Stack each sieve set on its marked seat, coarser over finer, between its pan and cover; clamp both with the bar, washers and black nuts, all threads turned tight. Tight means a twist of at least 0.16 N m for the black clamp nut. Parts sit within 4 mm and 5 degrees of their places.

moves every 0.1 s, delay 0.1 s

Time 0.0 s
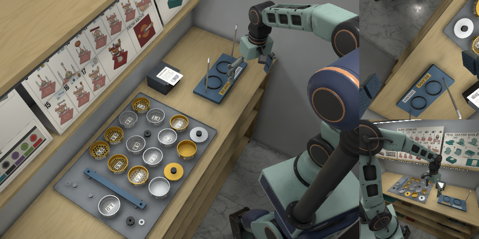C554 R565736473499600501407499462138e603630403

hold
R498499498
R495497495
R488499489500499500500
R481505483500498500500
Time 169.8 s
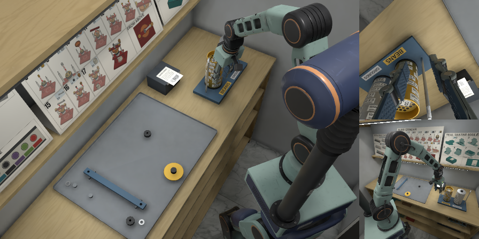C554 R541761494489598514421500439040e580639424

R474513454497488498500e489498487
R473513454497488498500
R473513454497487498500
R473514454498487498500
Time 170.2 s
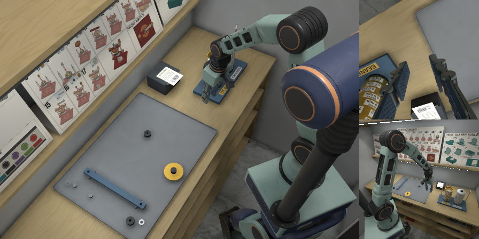C554 R529767473490599509434500425040e575638418

R473514454498488498500
R473514455498488497500
R473515454498488497500
R473516454498489498500
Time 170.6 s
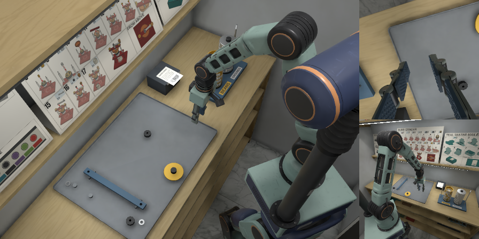C554 R517773453493600505449501414040e569638414

R473516455498489498500
R473517456499489498500
R473519456499490498500
R475520457499491498500
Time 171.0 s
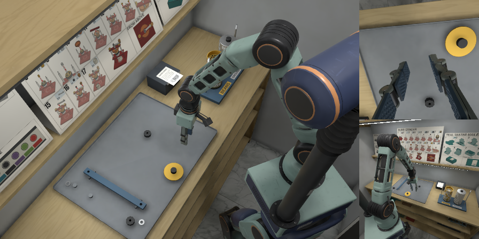C554 R506781433496600502464501407040e559642410

R478519462499493498500
R481519468499494499500
R485519474499496500500
R489518481500497500500
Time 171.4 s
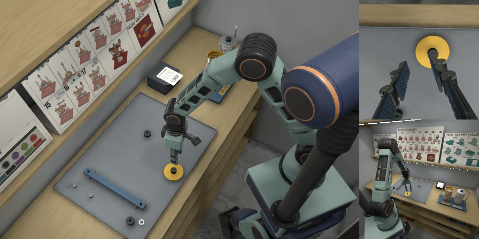C554 R497789417499600501474501403040e548648405

R493515488
R496512494
R499507498
hold
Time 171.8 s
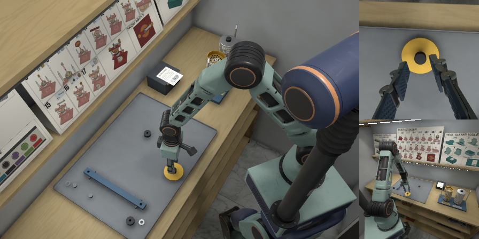C554 R494796412500600501476501403040e542652403

hold
hold
R500504500499500500500
R501509499
R501512498
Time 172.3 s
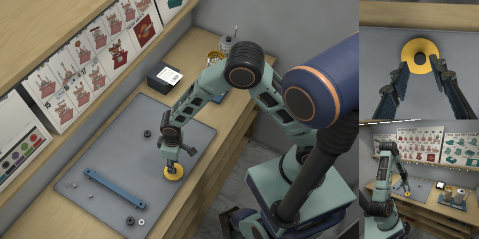C554 R494796412499600500476500403040e541653404

R501512498
R500510499
R500507500
R500503500
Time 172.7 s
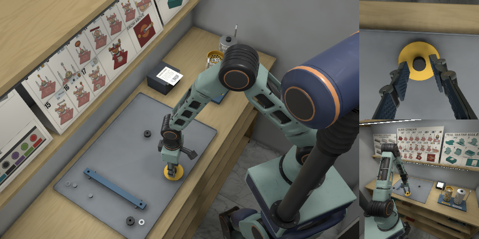C554 R494801412499600500476500403040e538656404

R500502500
R500501500500500500477
hold
hold
